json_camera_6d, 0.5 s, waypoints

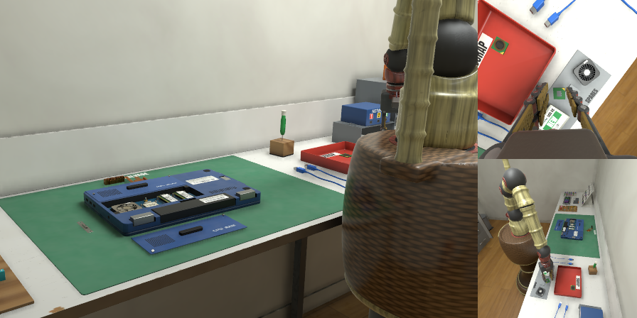R 483 -37 1558, 5 93 36, 96 4 -26, 41. Base. Camera 448, 2 -96 -27
{"arm": {"position": [0.483, -0.037, 1.558], "rotation": [0.257, -0.363, 0.895, 0.965, 0.044, -0.259], "gripper": 0.041}, "base": [0.000, 0.000, 0.000]}

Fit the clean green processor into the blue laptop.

{"arm": {"position": [0.484, 0.010, 1.560], "rotation": [0.208, -0.454, 0.866, 0.970, -0.015, -0.241], "gripper": 0.041}, "base": [0.000, 0.000, 0.000]}
